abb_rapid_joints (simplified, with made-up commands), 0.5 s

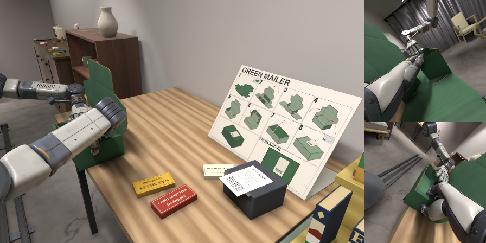R joints 14 49 -29 104 91 -70 -68, 413 -196 852, 0 17 -99, 0 99 17, 3, tips 16 43 120, 22 61 124, 4 62 124, -13 63 121, -27 64 109. L joints 27 24 -42 73 106 -72 -88, 445 28 808, -17 -51 -84, 11 84 -53, 28, tips 49 -106 74, 27 -144 97, 4 -153 101, -17 -145 97, -40 -123 85. Torso joints 754. Base. Camera 209 -900 1293, 56 70 -44, 78 -63 0
T_ROB_R: MoveAbsJ [13.9,48.8,-29.0,103.9,91.3,-69.6,-68.1], v10, fine, tool0;
T_ROB_R: g_MoveTo 3.2;
T_ROB_R: Set_thumb [16.2,43.4,119.6];
T_ROB_R: Set_index [21.9,61.5,124.3];
T_ROB_R: Set_middle [4.2,61.8,123.9];
T_ROB_R: Set_ring [-12.6,62.6,120.7];
T_ROB_R: Set_little [-26.9,64.1,108.7];
T_ROB_L: MoveAbsJ [26.5,24.2,-42.2,73.4,106.5,-72.1,-87.7], v10, fine, tool0;
T_ROB_L: g_MoveTo 27.7;
T_ROB_L: Set_thumb [49.4,-105.7,74.2];
T_ROB_L: Set_index [26.7,-143.5,96.7];
T_ROB_L: Set_middle [4.4,-153.3,101.4];
T_ROB_L: Set_ring [-17.2,-145.1,97.2];
T_ROB_L: Set_little [-39.9,-123.0,85.1];
Set_torso [754.4];
Set_base [0.0,0.0,0.0];

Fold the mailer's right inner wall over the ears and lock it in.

T_ROB_R: MoveAbsJ [18.5,47.8,-34.3,107.1,80.3,-72.0,-57.7], v50, fine, tool0;
T_ROB_R: g_MoveTo 2.1;
T_ROB_R: Set_thumb [15.9,41.5,119.3];
T_ROB_R: Set_index [21.6,62.3,124.8];
T_ROB_R: Set_middle [4.2,62.7,124.2];
T_ROB_R: Set_ring [-12.6,62.7,120.4];
T_ROB_R: Set_little [-26.9,64.9,108.8];
T_ROB_L: MoveAbsJ [26.8,23.7,-42.5,71.5,106.5,-72.6,-87.9], v20, fine, tool0;
T_ROB_L: g_MoveTo 29.3;
T_ROB_L: Set_thumb [50.2,-104.5,75.7];
T_ROB_L: Set_index [26.9,-143.1,96.9];
T_ROB_L: Set_middle [4.5,-153.4,101.3];
T_ROB_L: Set_ring [-18.1,-144.4,97.7];
T_ROB_L: Set_little [-40.3,-121.0,87.1];
Set_torso [753.4];
Set_base [0.0,0.1,0.0];
